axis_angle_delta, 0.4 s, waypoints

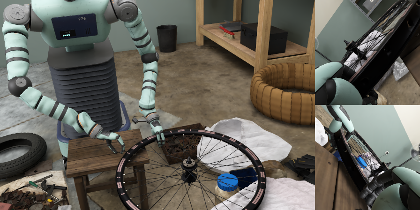R 514 96 325, 23 27 -94, 44 83 34, 19, tips 13 23 104, 18 55 106, 3 54 105. L 473 289 286, 32 7 -95, -92 -20 -32, 0, tips 12 -37 102, 18 -41 104, 3 -38 102. Camera 1664 35 1116, -87 19 -45, 24 97 -6

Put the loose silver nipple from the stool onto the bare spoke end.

right position: -2.7 -0.3 0.7; rotation: -0.30 0.01 0.95 17.9; thumb: 0.0 0.0 0.0; index: 0.0 -0.1 0.0; middle: 0.0 0.1 0.0
left position: 0.7 0.1 4.6; rotation: 0.22 -0.97 -0.06 3.9; thumb: 0.5 -1.9 -0.9; index: -0.2 1.7 -1.0; middle: 0.1 0.3 -0.2
